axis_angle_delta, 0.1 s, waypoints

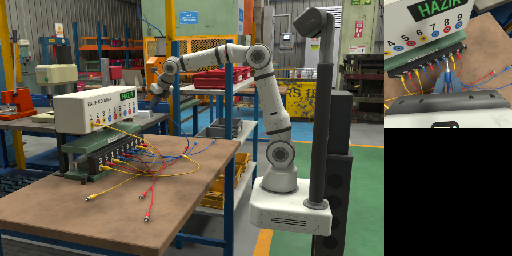R 644 -50 1135, 50 -21 -84, -38 -93 0, 14. Base. Camera 54 1419 1381, 26 -94 -22, -96 -26 -1

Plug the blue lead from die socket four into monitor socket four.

position: 4.2 6.6 -0.2; rotation: 0.02 0.00 1.00 10.7; gripper: 0.0
